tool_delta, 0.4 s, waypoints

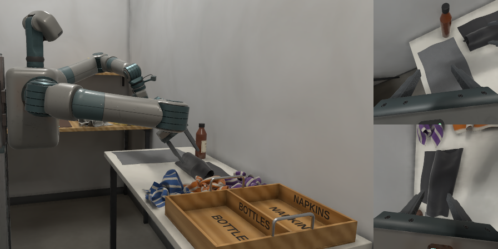R 25 375 1530, 55 81 21, -76 59 -29, 74. L -158 265 1773, 39 90 16, 16 11 -98, 100. Base. Camera 445, 1 16 99, 100 -4 0

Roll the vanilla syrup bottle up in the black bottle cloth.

R500496523496499499499 L501500500 B500499500
